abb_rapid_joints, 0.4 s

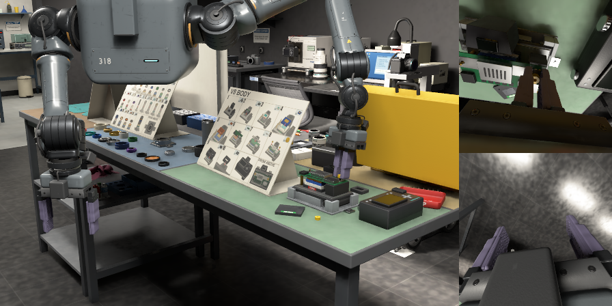R joints 25 -9 -30 83 15 -110 17, 511 -10 957, 0 0 -100, 0 -100 0, 94. L joints 35 124 -94 118 -25 11 42, 119 587 974, 11 -11 -99, 69 73 0, 13. Torso joints 681. Base. Camera 1501 492 1393, -96 -15 -26, -15 99 -2
T_ROB_R: MoveAbsJ [25.0,-8.9,-30.0,83.4,15.1,-110.0,16.5], vmax, fine, tool0;
T_ROB_R: g_MoveTo 94.0;
T_ROB_L: MoveAbsJ [34.7,123.9,-94.1,118.1,-25.3,10.6,42.5], vmax, fine, tool0;
T_ROB_L: g_MoveTo 12.8;
Set_torso [681.4];
Set_base [0.0,0.0,0.0];

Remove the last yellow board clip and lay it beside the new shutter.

T_ROB_L: MoveAbsJ [32.5,125.3,-86.7,122.3,-30.3,9.4,40.3], vmax, fine, tool0;
T_ROB_L: g_MoveTo 0.0;
Set_base [-0.1,0.0,0.0];
